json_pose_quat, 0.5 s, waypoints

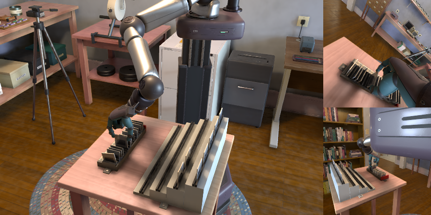R 524 -304 76, 0 1 -100, -33 -94 -1, 29, tips 15 17 124, 15 76 126, 6 44 64, -10 42 57, -22 42 52. Base. Camera 1408 -150 720, -86 -1 -51, -2 100 2
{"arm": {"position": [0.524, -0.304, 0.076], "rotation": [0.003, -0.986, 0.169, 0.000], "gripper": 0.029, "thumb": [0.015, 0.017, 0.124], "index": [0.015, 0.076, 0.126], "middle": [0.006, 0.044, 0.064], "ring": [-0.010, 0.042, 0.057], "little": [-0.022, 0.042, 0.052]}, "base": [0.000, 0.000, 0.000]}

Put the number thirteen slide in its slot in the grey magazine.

{"arm": {"position": [0.524, -0.304, 0.062], "gripper": 0.014, "thumb": [0.015, 0.027, 0.123], "index": [0.016, 0.066, 0.124], "middle": [0.006, 0.045, 0.063], "ring": [-0.010, 0.043, 0.056]}}
